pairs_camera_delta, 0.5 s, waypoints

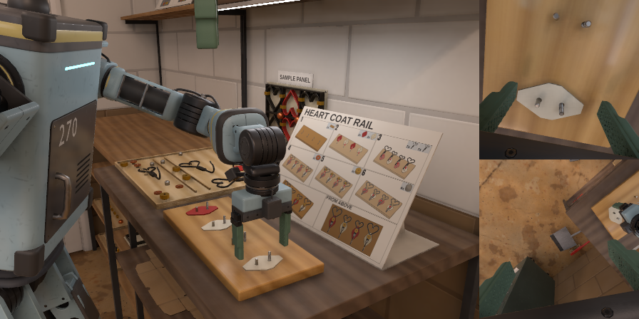R -36 -142 477, 2 96 29, -4 -29 96, 110. L 45 174 829, 2 96 29, 87 -16 46, 95. Base. Camera 457, -2 -96 -29

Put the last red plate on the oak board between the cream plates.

R: position x=+0 y=-1 z=+1 | L: position x=-10 y=-67 z=+146 rotation rx=-0.6 ry=-25.7 rz=-7.9 grip=-27 | base forward=+0 left=+0 turn_left=+0.0
